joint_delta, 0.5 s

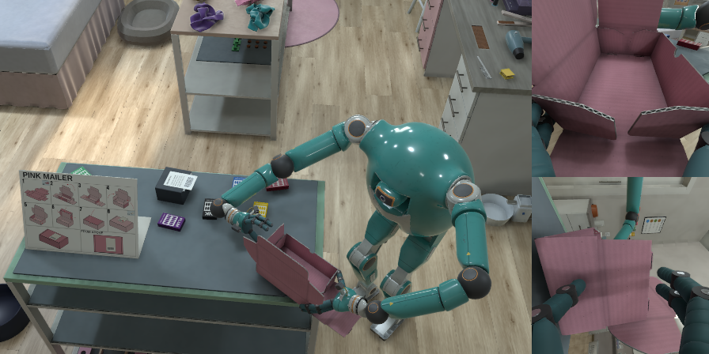R joints 73 43 -25 41 147 -98 -92, 591 -165 961, -17 98 11, 1 -11 99, 91, tips 0 -54 145, 12 54 147, -12 54 146. L joints 102 67 -100 90 9 32 161, 574 68 884, 17 -91 -39, -98 -19 3, 126, tips 0 96 130, 12 -89 137, -12 -83 140. Torso joints 410. Base. Camera 1340 680 2467, -45 -52 -73, -76 65 0

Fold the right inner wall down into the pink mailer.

R486497501507487512484476t500512500i500488500m500487500 L502498500502500495501500t500497502i500502502m500502501 B500500500
